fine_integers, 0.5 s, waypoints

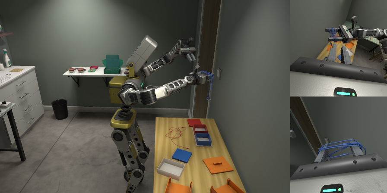R 571 -64 1331, 65 76 4, 76 -65 0, 62. L 470 30 1394, 38 -83 -41, -91 -42 0, 16. Base. Camera 423 -1506 1801, -17 89 -41, 98 18 -1
57068,-6415,133126,-16697,-7744,-17353,6232,46964,3000,139382,18786,-12050,12224,1600,0,0,0

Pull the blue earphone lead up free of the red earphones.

56829,-6750,133132,-16697,-7736,-17346,6245,46814,2720,139382,18715,-12121,12177,1600,160,0,76
